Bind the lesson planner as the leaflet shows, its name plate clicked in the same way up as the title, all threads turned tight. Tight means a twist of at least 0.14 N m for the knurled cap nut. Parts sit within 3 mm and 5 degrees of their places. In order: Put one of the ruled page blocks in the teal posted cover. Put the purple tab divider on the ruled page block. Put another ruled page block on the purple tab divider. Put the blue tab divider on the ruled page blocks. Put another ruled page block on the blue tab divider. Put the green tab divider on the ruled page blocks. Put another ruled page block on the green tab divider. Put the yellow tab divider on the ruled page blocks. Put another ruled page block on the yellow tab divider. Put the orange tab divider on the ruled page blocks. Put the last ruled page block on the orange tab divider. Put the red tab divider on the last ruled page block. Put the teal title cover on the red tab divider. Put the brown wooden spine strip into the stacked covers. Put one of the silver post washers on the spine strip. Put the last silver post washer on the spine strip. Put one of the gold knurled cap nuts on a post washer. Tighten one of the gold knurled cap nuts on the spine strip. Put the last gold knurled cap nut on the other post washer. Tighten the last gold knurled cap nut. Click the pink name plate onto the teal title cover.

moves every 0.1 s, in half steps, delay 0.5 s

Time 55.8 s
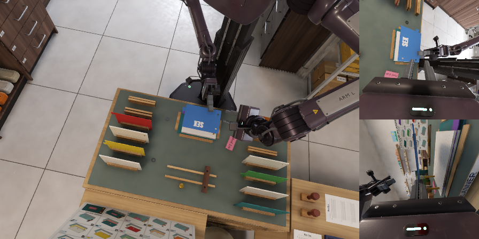C566 R548725362501500400500600500000e523682492 L556696344463575555517447583025e642612340

R500512502 L502500502498500500500
R500510502 L515502493494500502500
R500510502 L531504482488500503500
L557506464478500504500
R500502504 L576508449469500508500
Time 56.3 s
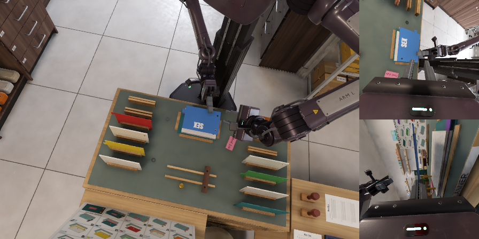C566 R548728362502500400500600500000e523682490 L556696344463575555517447583025e642612340

L584510442467500510500
L586510440465498508500
L584510440465498508500
L584510440465500508500
L584510440465500508500e536498555
